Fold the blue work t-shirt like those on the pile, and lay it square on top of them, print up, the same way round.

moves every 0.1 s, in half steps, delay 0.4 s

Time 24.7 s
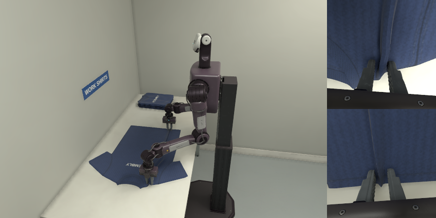C528 R503779671500600500402500522017e588707645 L468779517500600500597500478021e551710547

L503502499498500499497
R502502501500500500497
L504502500500500500497
R503502499500500500497
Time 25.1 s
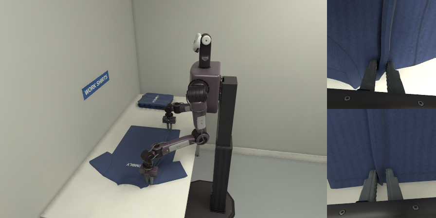C528 R503779671500600500403500522012e588707645 L468779517500600501597500478015e551710547

L502502501500500500497
hold
hold
hold
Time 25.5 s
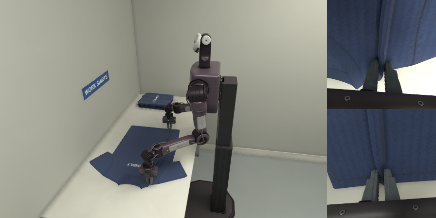C528 R503779671500600500403500522005e588707645 L468779517500600500597500477010e551710547

R499494502499500502492 L497494501500500500497
R494486504500500504500 L493484501501500503500
R487478505 L487478501502500505500
R484472506502500505500 L484474502501500507500
R480468506502500505500 L481468504
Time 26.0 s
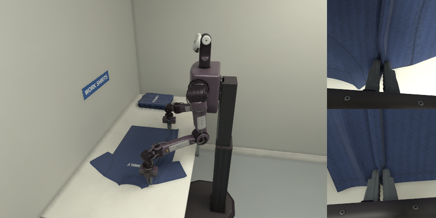C528 R503778671500600500403500522004e589707645 L468778517500600500597500477004e551710547

R477468507502500505500 L476464505501500507500
R474464510501500507500 L472464505501500507500
R471460511500500509500 L469462506501500507500
R467460510503500508500 L467458505501500507500
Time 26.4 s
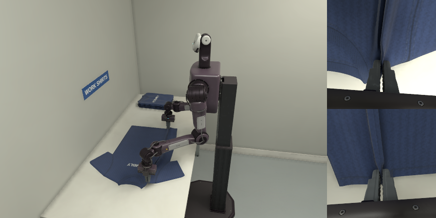C528 R500773672496600501403496523004e588708645 L465774518496600501597504477003e551710547

R465458511503500508500 L464456506502500510500
R464456512502500510500 L462454507502500510500
R462454512502500510500 L462454507503500508500
R458452510502498510500 L457454507502500510500
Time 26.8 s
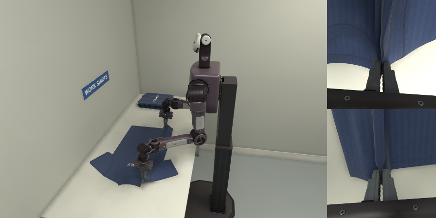C528 R494765674491600502403491523004e585708645 L458765519492600502597509477003e548710546

R457452509502498510500 L457452509502500510500
R456452511502500510500 L456450511502500510500
R455452513502500510500 L456450511502498510500
R458452512502500510500 L456452511502500510500
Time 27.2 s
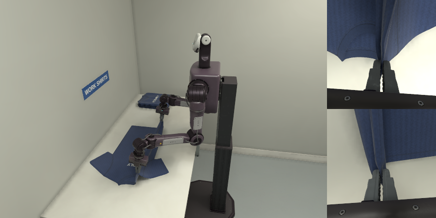C528 R485756676485599504404484522004e580709646 L449756521485599504596515478003e543710546

R456452511502500510500 L456452511502500510500
R455450513503500508500 L456452511500500509500
R456452511503500508500e459500523 L456454511500500509500e458494490
R458456512502500510500e461498520 L457454509502500510500e457492494
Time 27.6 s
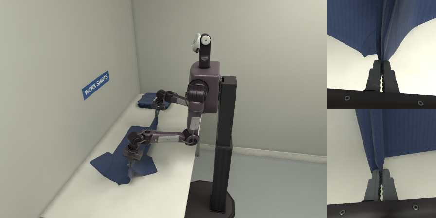C528 R474745678478597505405477522004e572710648 L439745523478597505595523478003e536710545

R459456513502500510500 L457454509502500510500
R460456511502500510500 L458456510502500510500
R463460510503500508500 L463460510500500509500
R465462511501500507500 L465462509501500507500
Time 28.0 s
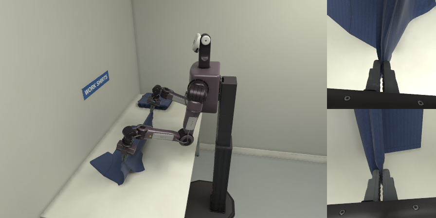C528 R464735680472596506407471521004e563710651 L428735526472596507593529479003e528709544

R465464509501500507500 L468464508501500507500
R468468508501500507500 L471468507501500507500
R474472508502502505500 L473470506501500507500
R480474506502502505500 L478474505
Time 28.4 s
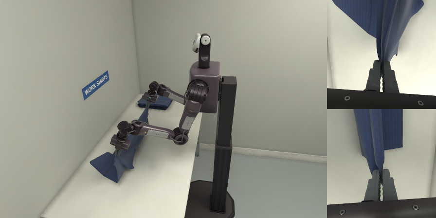C528 R455726683466594508409465521004e555709654 L419726528466594508591535479003e520707544

R482478505502500505500 L482478505500500504500
L490488502
R499496502
hold
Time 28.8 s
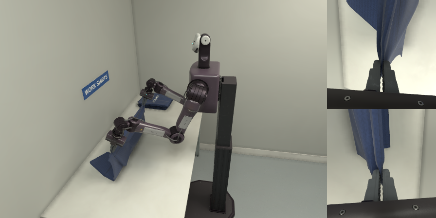C528 R448720684462592509410461521004e548707655 L412720529462592509590539479003e514704544

hold
hold
hold
hold
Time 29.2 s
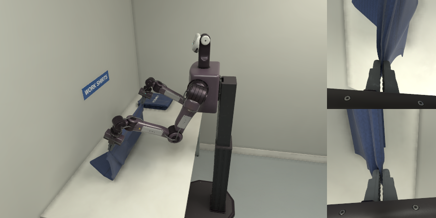C528 R446718685461592509411460521004e546707656 L410718530461592509589540479003e511703545

hold
hold
hold
hold
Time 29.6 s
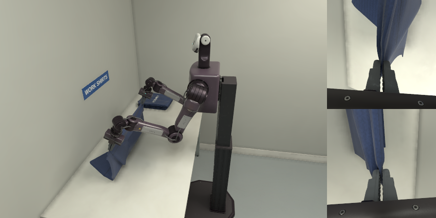C528 R446718685461592509411460521004e546707656 L410718530461592509589540479003e511703545

hold
hold
hold
hold
hold
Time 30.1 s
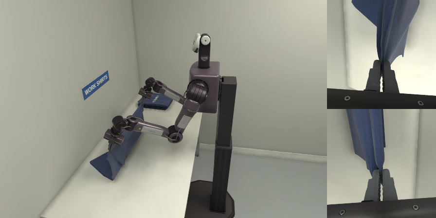C528 R446718685461592509411460520004e546707656 L410718530461592509589540479003e511703545

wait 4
Le502500510
hold
Le501498513
hold
L502496501e494496513
Le490496513
hold
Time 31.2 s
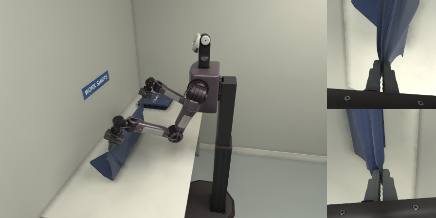C528 R446718685461592509411460520004e546707656 L410718530461592509589540479003e512703546

Le488494508
Le483490508
Le482490505
Le481490503
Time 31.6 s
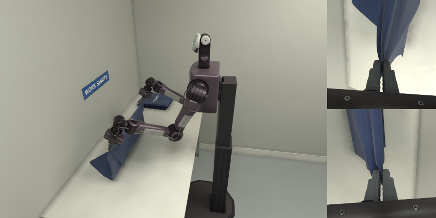C528 R446718685461592509411460521004e546707656 L410718530461592509589540479003e511703549

Le479488502
Le478486499
Le477486498
Le475486498
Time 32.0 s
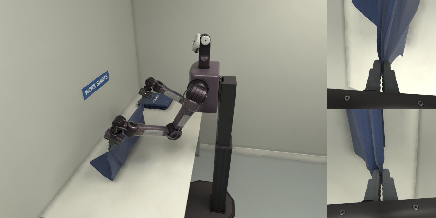C528 R446718685461592509411460520004e546707656 L410718530461591509589540479003e509701551

Le475484498
R509498500 L510498498
R517502497501500503500 L517502497501500503500e498496505
R524506495 L524504495
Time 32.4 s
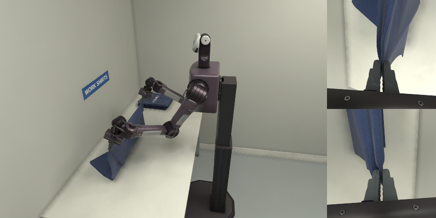C528 R446718685461592509411460520004e546707656 L410718530461591509589540479003e505699552

R526506496501500503500 L527504494
R528508497 L529506493499500502500
R528512495501500503500 L529510493
R529514493 L529512493501500503500
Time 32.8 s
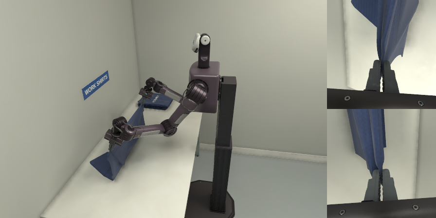C528 R447718684460591509411459520004e547707656 L411718529460591509589541479003e502697554

R531516494501500503500 L532514492501500503500
R534520493500500504500 L534518493500500504500
R536524492 L536524492
R538528493501500503500 L537528490501500503500
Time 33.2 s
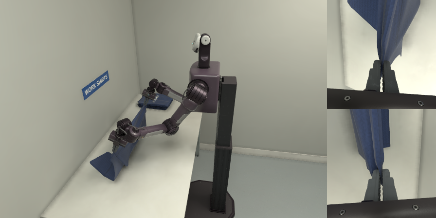C528 R453720683459591510412458520004e554709653 L417721528459591509588542479003e505698558

R538534493501500503500 L537532490501500503500
R538540493500500504500 L539538491500500504500
R538542493 L539542491
R540544489501500503500 L542542490500500504500
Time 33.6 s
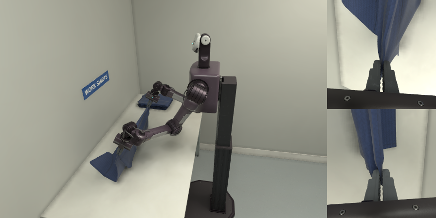C528 R459725682457590510413456520004e563710650 L424725527457590510587544480003e511700560

R541546492502500505500 L542544490502500505500
R541548492 L542546490
R541546492500500504500 L542546490500500504500
R541548492 L540546489500500504500
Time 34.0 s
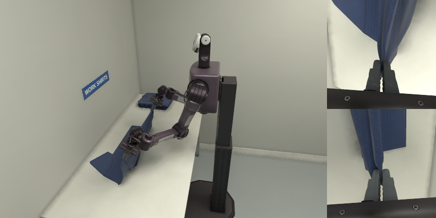C528 R468734680455589510414454520004e574710644 L432734525455589510586546480003e522706555

R541548492501500503500 L542546490502498505500
R541550492503500503500e550484496 L541548492
R541550492502500505500e547484497 L541548492500500504500
R541550492e540482489 L542548490500500504500
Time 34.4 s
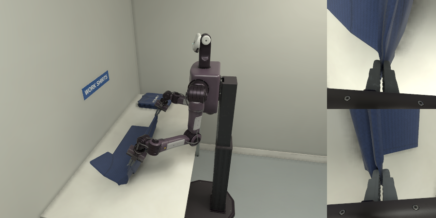C528 R476744678452587510415451519004e585707638 L441745523453588511585548480003e541710544

R540548494500502504500e538482497 L541548492500500504500
R538546493e543484517 L539546491500500504500
R538542493501500503500e539486515 L536540492500500504500
R538538493501500503500 L536536492
